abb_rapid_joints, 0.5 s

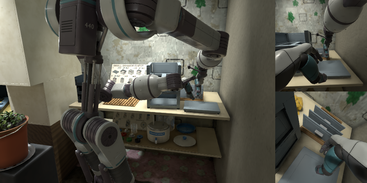R joints 82 18 -92 49 80 -61 9, 832 -110 833, -39 -16 -90, 83 37 -43, 56, tips 21 20 153, 30 96 155, 6 96 154. L joints 37 9 -71 107 -38 -93 110, 576 -166 913, 59 -24 -77, -72 -59 -37, 56, tips 21 -20 154, 30 -96 155, 5 -96 155. Torso joints 554. Base. Camera -523 -640 1253, 74 62 -27, 63 -77 -3
T_ROB_R: MoveAbsJ [81.8,18.4,-91.6,48.8,80.3,-61.2,8.7], vmax, fine, tool0;
T_ROB_R: g_MoveTo 55.9;
T_ROB_R: Set_thumb [21.0,19.7,153.0];
T_ROB_R: Set_index [29.7,96.1,154.6];
T_ROB_R: Set_middle [6.1,95.8,154.3];
T_ROB_L: MoveAbsJ [36.8,9.3,-71.2,106.7,-38.1,-93.2,109.6], vmax, fine, tool0;
T_ROB_L: g_MoveTo 55.9;
T_ROB_L: Set_thumb [21.2,-19.9,153.5];
T_ROB_L: Set_index [30.1,-96.3,154.8];
T_ROB_L: Set_middle [5.5,-95.9,154.9];
Set_torso [553.7];
Set_base [0.0,0.0,0.0];

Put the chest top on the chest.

T_ROB_R: g_MoveTo 56.2;
T_ROB_R: Set_thumb [21.1,19.4,153.0];
T_ROB_R: Set_index [29.6,96.7,154.6];
T_ROB_R: Set_middle [6.1,95.9,154.2];
T_ROB_L: MoveAbsJ [38.9,3.5,-72.9,82.2,-50.4,-84.7,129.5], vmax, fine, tool0;
T_ROB_L: Set_thumb [21.3,-19.8,153.5];
Set_base [0.2,-0.1,0.0];
